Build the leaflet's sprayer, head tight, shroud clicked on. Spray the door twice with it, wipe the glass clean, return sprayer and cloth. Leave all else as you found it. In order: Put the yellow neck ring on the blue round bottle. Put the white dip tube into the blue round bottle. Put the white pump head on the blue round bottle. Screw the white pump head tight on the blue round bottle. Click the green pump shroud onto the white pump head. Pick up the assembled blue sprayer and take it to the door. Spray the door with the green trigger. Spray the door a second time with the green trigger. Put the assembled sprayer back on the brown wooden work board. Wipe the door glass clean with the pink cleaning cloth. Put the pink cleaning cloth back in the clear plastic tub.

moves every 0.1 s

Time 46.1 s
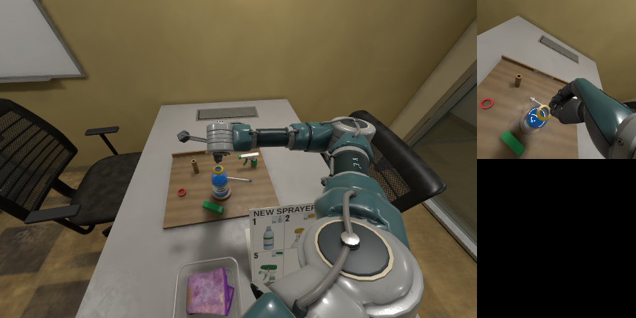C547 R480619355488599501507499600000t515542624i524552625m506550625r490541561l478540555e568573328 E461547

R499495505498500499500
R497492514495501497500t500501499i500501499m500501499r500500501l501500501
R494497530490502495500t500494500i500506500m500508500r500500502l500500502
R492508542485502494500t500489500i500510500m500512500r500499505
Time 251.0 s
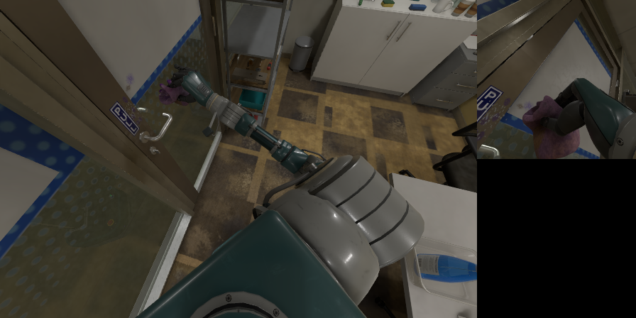C562 R442597362413526542477403512017t527515624i521548625m503545625r487547621l472587610e558622296 E463562

R454511463504487508500
R458511466504488507500
R463509470503490506500
R475506478502493504500
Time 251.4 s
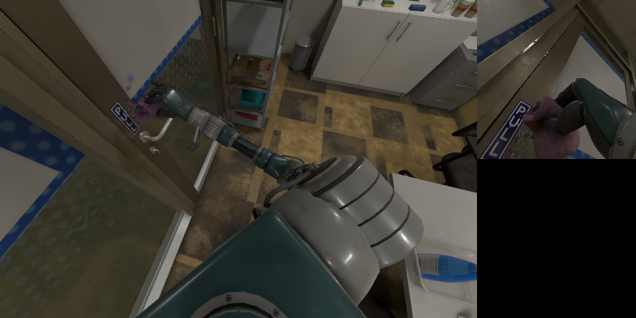C562 R426601349406516530485401505016t527515624i521548625m503545625r487547621l472587610e545627294 E463562

R486503486502496502500
hold
hold
R500500499
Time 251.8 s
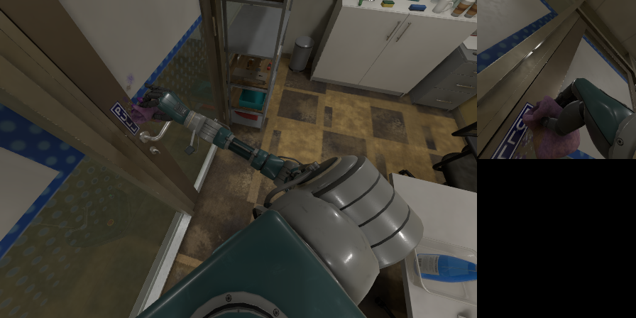C562 R424602347405514528486401504016t527515624i521548625m503545625r487547621l472587610e543627294 E463562

hold
R499499498
hold
hold
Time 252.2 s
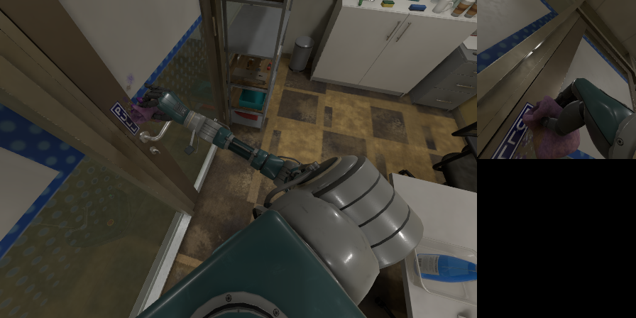C562 R424602347405514528486401504016t527515624i521548625m503545625r487547621l472587610e543627294 E463562

hold
hold
hold
hold
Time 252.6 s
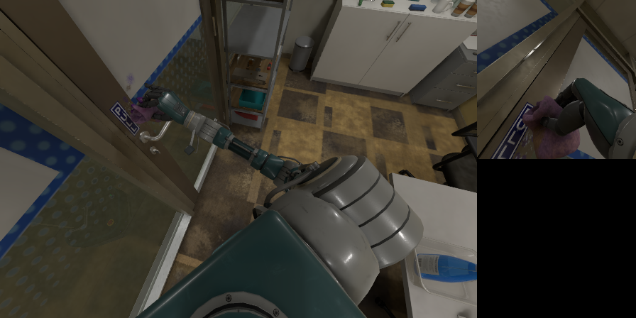C562 R424602347405514528486401504016t527515624i521548625m503545625r487547621l472587610e543627294 E463562

hold
hold
hold
R495500500
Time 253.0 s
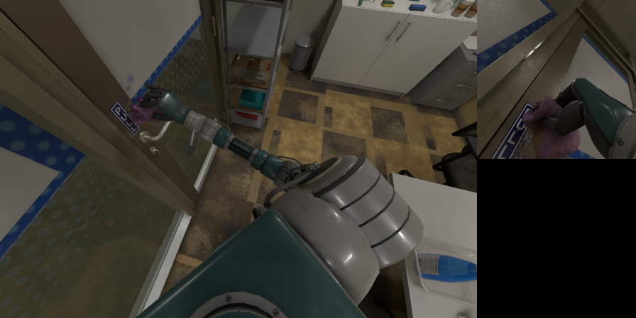C562 R424602348405515528486401504016t527515624i521548625m503545625r487547621l472587610e543627294 E463562

R489500502
R480500505
R476500507
R476500507
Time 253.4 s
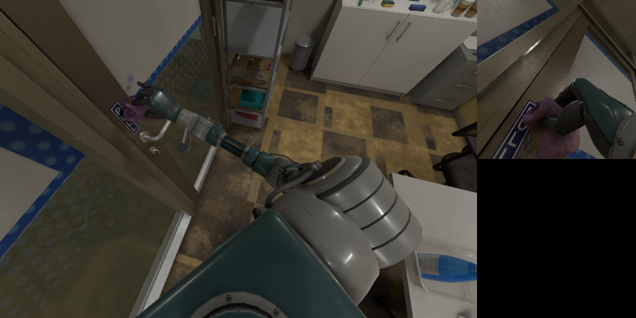C562 R416602350405514528486401504016t527515624i521548625m503545625r487547621l472587610e536627296 E463562

R479500506
R484500503
R488499501
R491499501
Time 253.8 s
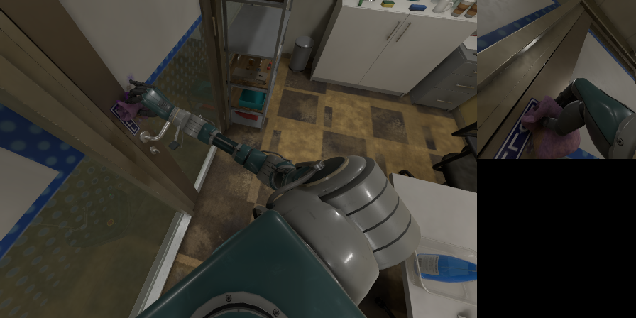C562 R410602352405514528486401504016t527515624i521548625m503545625r487547621l472587610e529626298 E463562

R492499501
R494499500
R496500499
hold
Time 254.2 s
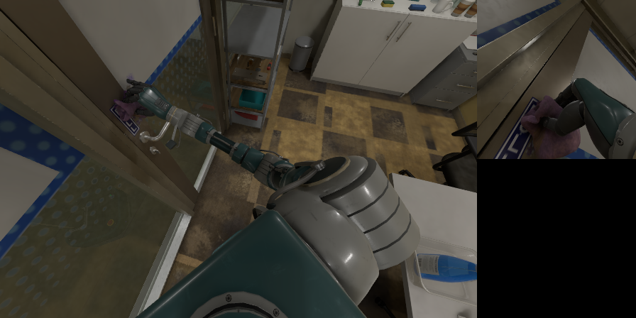C562 R408602353405515528486401504016t527515624i521548625m503545625r487547621l472587610e527625299 E463562

hold
hold
hold
hold
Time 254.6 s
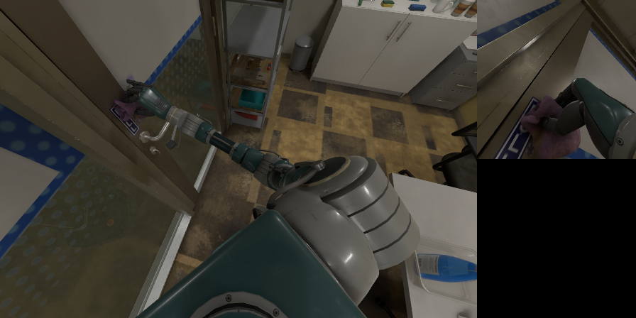C562 R408602353405515528486401504016t527515624i521548625m503545625r487547621l472587610e526625299 E463562

hold
hold
hold
R497507499
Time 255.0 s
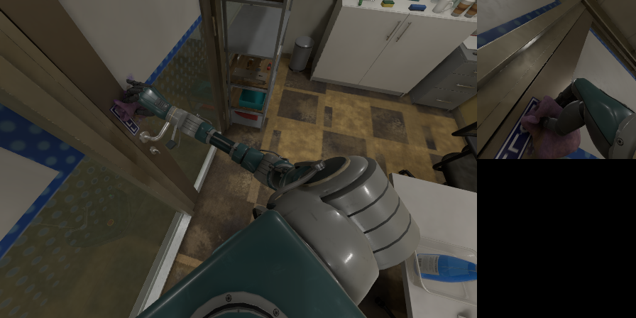C562 R408602353405515528486401504016t527515624i521548625m503545625r487547621l472587610e526625299 E463562

R495515499
R495526498
R496535498
R496541497
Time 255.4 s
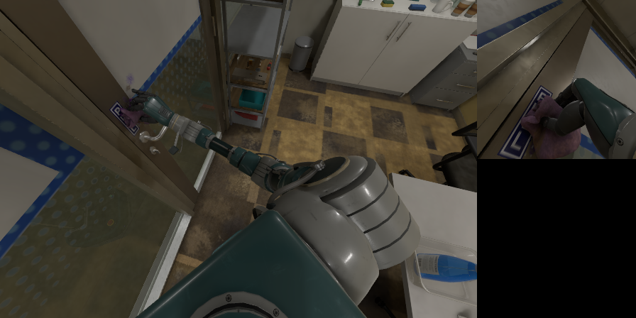C562 R407613353405515528486401504016t527515624i521548625m503545625r487547621l472587610e524626297 E463562

R496541497
R496539496
R496537496
R497528499
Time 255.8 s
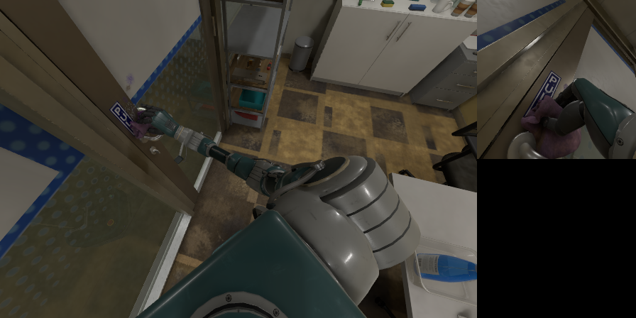C562 R407627352405515528486401504016t527515624i521548625m503545625r487547621l472587610e520627294 E463562

R498517504
R501508512
R502504515
R499501507
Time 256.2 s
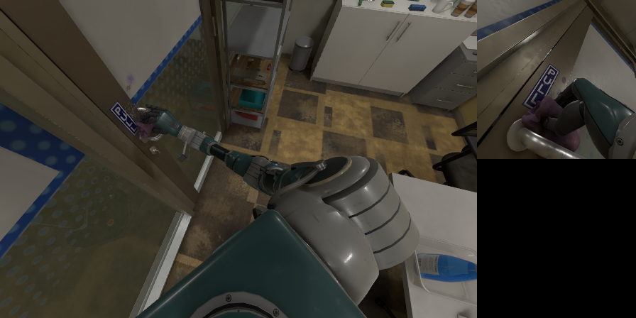C562 R408632357405515528486401504016t527515624i521548625m503545625r487547621l472587610e518626297 E463562

R495500493501500501500
R494498488
R494497491
R497491500
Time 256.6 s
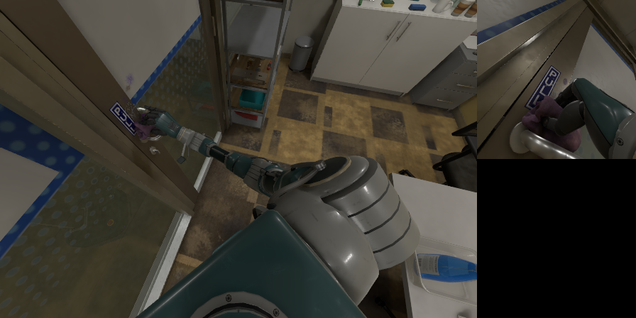C562 R407631354405514528486401504016t527515624i521548625m503545625r487547621l472587610e518626295 E463562

R499485507
R499473506
R498464501
R497458496
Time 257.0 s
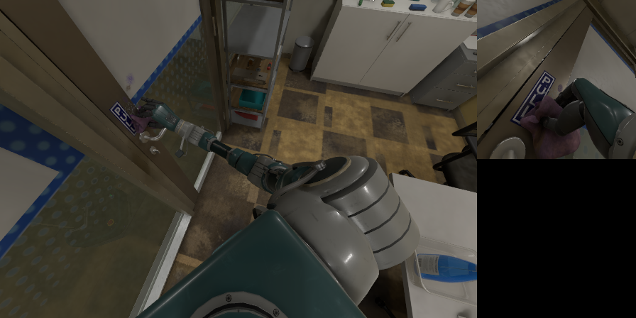C562 R408621356405515528486401504016t527515624i521548625m503545625r487547621l472587610e521626297 E463562

R496457495
R496458495
R496463495
R496483495
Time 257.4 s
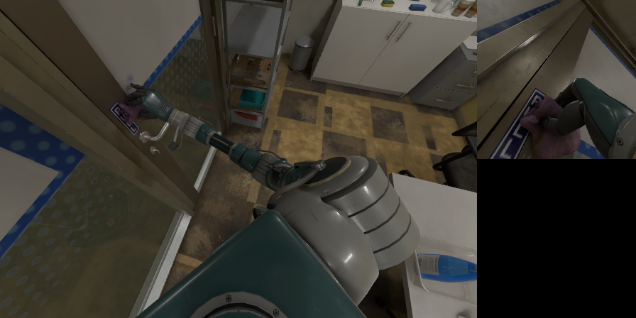C562 R407606355405515528486401504016t527515624i521548625m503545625r487547621l472587610e524625299 E463562

R496505495
R496524495
R496535495
R496540495500500500500
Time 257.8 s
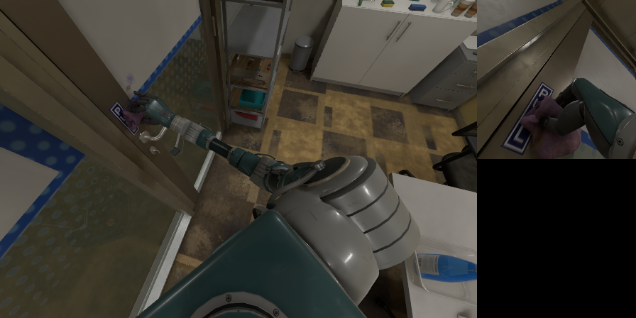C562 R407616353405514528487401504016t527515624i521548625m503545625r487547621l472587610e523626297 E463562

R496540495
R496537494
R496533495
R498522502
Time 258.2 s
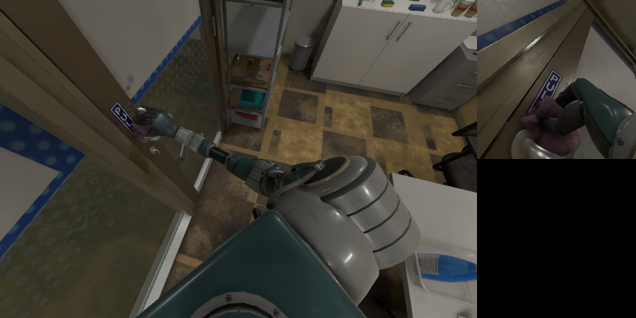C562 R407629352405514528487401504016t527515624i521548625m503545625r487547621l472587610e519627294 E463562

R500511510
R501504514
R501501512
R497500499
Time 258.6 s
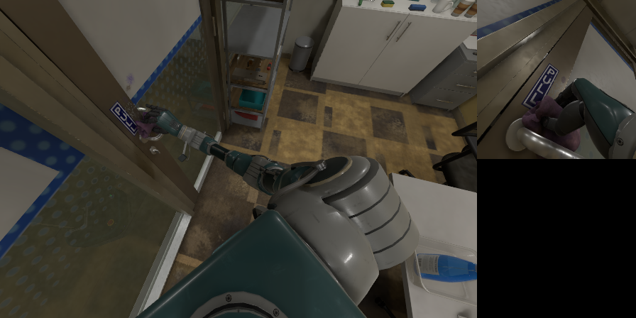C562 R408632356405514528486401504016t527515624i521548625m503545625r487547621l472587610e517625297 E463562

R494499488
R494498489
R497495499
R499487506
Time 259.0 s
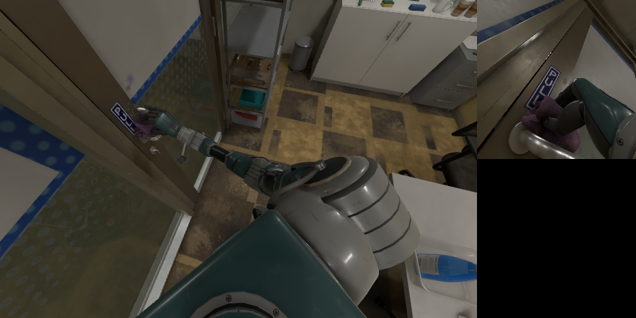C562 R408631355405515528486401504016t527515624i521548625m503545625r487547621l472587610e518626296 E463562

R499477506
R498466502
R497460498
R497457495
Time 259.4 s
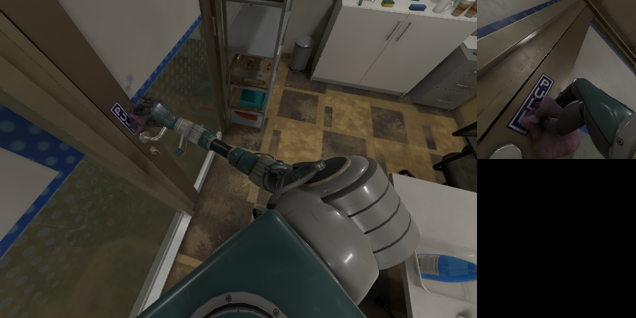C562 R408618356405515528486401504016t527515624i521548625m503545625r487547621l472587610e522626297 E463562

R497458495
R497460497
R499465502
R502475514
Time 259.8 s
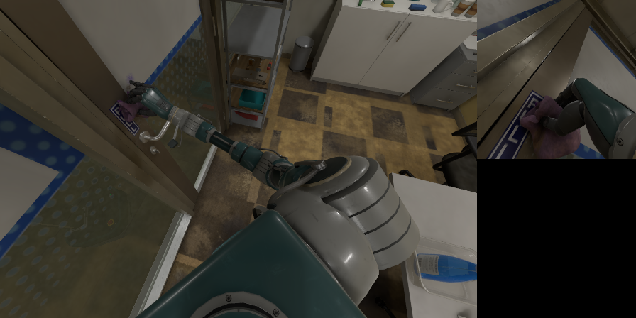C562 R408604356405515528486401504016t527515624i521548625m503545625r487547621l472587610e525624300 E463562

R505487526
R502494532
R497496529
R492492522
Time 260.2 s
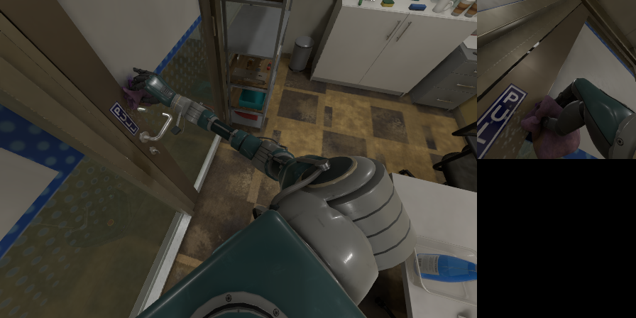C562 R409602368405515528486401504016t527515624i521548625m503545625r487547621l472587610e523619307 E463562

R490488515
R495486513
R502489514
R502500516
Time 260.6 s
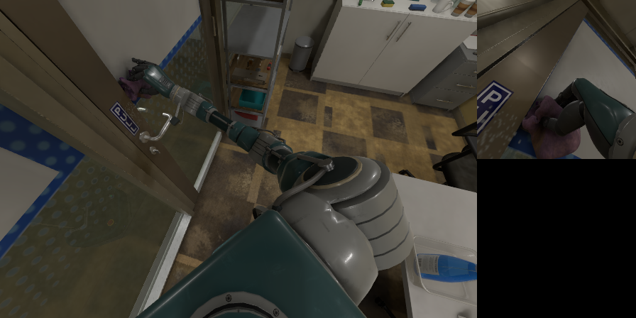C562 R409598374405514528486401504016t527515624i521548625m503545625r487546621l472587610e521615312 E463562

R501513513
R499521505
R496522497
R495514494
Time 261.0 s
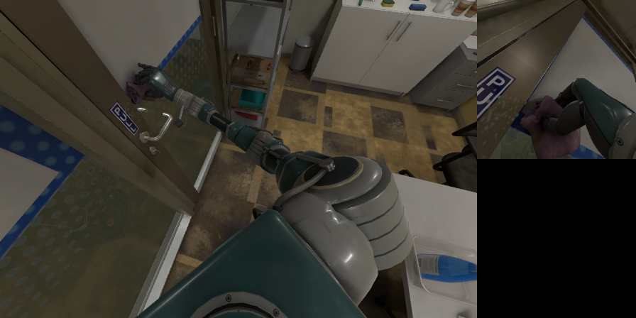C562 R409604377405514528487401504016t527515624i521548625m503545625r487546621l472587610e519615312 E463562

R496507495
hold
hold
hold
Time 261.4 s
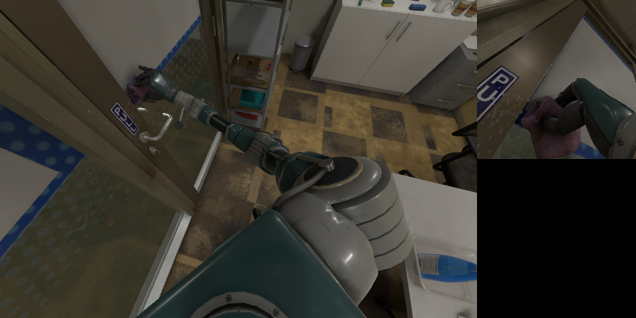C562 R409606376405514528486401504016t527515624i521548625m503545625r487546621l472587610e519615311 E463562

hold
R494500490
R492498482
R492490480
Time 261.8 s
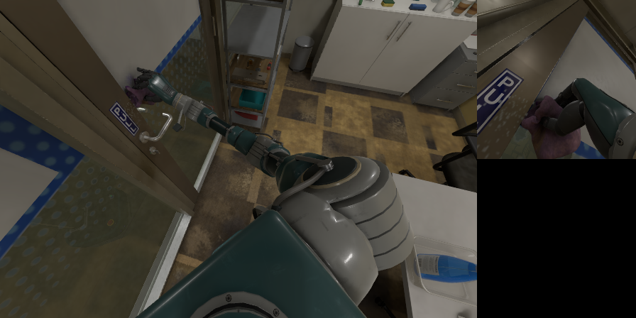C562 R408606372405515528486401504016t527515624i521548625m503545625r487546621l472587610e520616310 E463562

R493481486
R496477497
R499478506
R502487513
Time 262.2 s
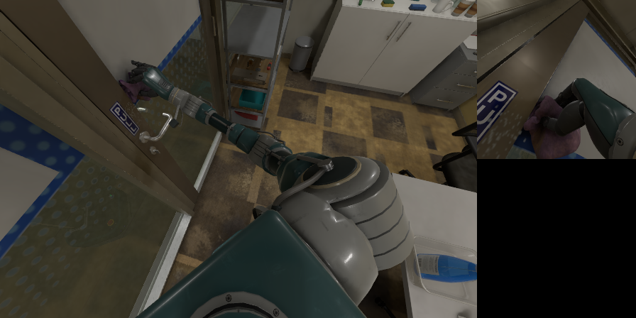C562 R408598373405515528486401504016t527515624i521548625m503545625r487546621l472587610e521616311 E463562

R502499516
R501512513
R499520506
R496522495
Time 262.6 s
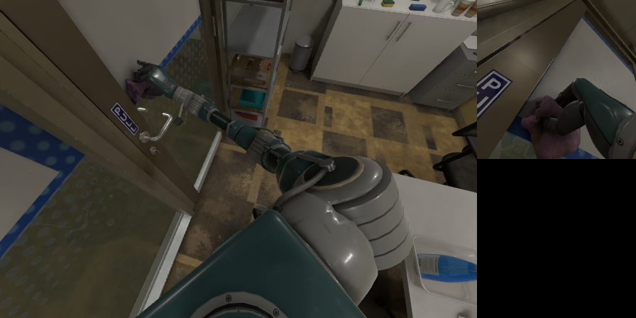C562 R409603377405514528486401504016t527515624i521548625m503545625r487546621l472587610e520614313 E463562

R493516486
R492505481
R492492481
R493481487
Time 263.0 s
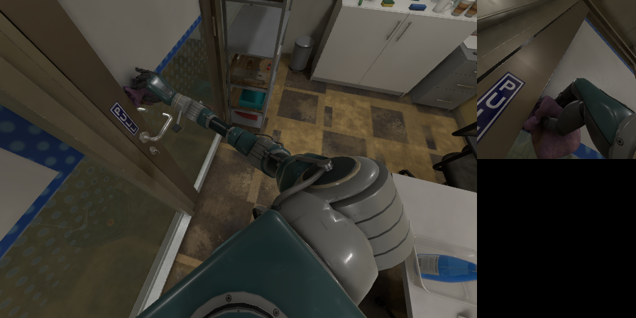C562 R408604371405515528486401504016t527515624i521548625m503545625r487546621l472587610e520617309 E463562

R496476494
R502476503
R508480508
R518485507
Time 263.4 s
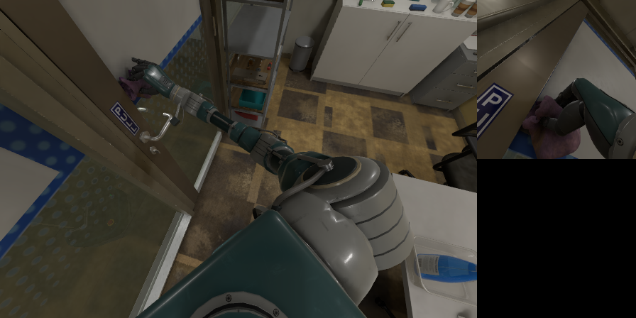C562 R409597373405515528486401504016t527515624i521548625m503545625r487546621l472587610e523615312 E463562

R530487503
R544486501e538501500
R553483501
R558482502
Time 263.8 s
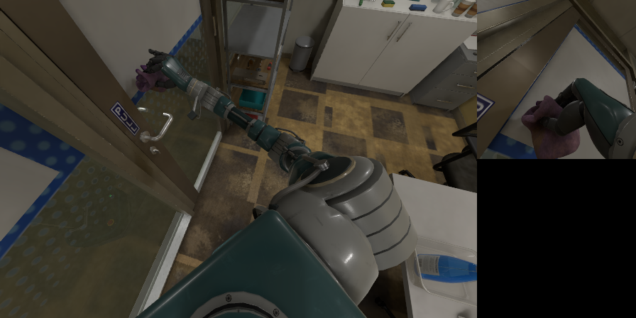C562 R428590374405514528487401504016t527515624i521548625m503545625r487547621l472587610e538615312 E463562

R559481503
R557482504
R552483503
R537487502
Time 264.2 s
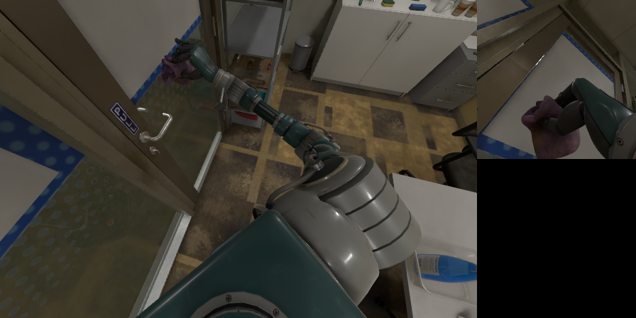C562 R450583377405514528487401504016t527515624i521548625m503545625r487546621l472587610e558610311 E463562

R521492500
R507497499
hold
R500499498
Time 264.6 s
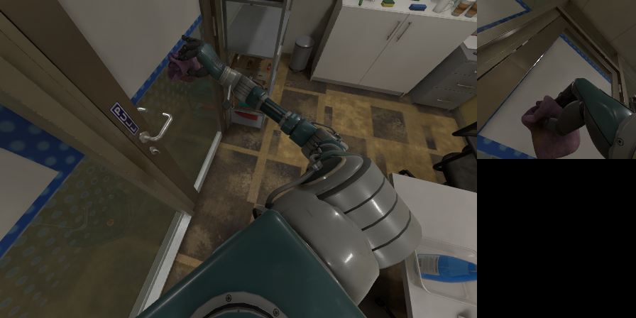C562 R454582377405514528487401504016t527515624i521548625m503545625r487546621l472587610e562608311 E463562

hold
hold
hold
hold
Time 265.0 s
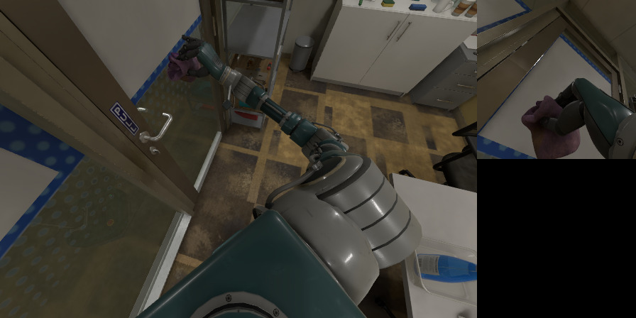C562 R454582377405514528487401504016t527515624i521548625m503545625r487546621l472587610e562608311 E463562

hold
hold
hold
hold
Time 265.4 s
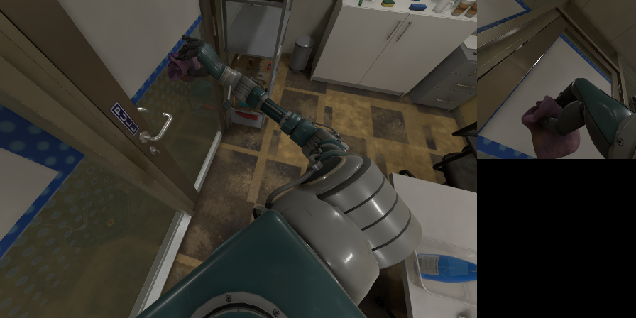C562 R454582377405514528487401504016t527515624i521548625m503545625r487546621l472587610e562608311 E463562

hold
hold
hold
B501500499
